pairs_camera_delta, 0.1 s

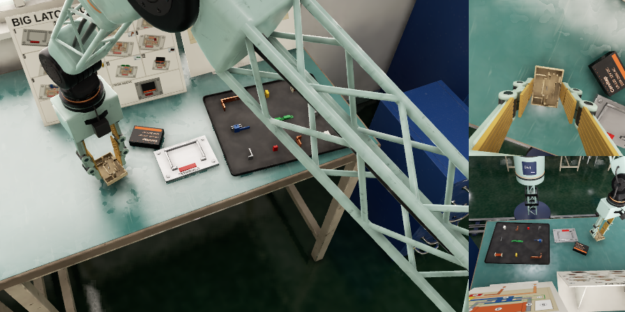R -321 16 1116, -3 59 81, 77 -50 39, 57. Camera 975, 2 -59 -81

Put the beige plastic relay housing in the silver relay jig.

position x=+22 y=-12 z=-4 rotation rx=-0.5 ry=+7.7 rz=+9.8 grip=-9
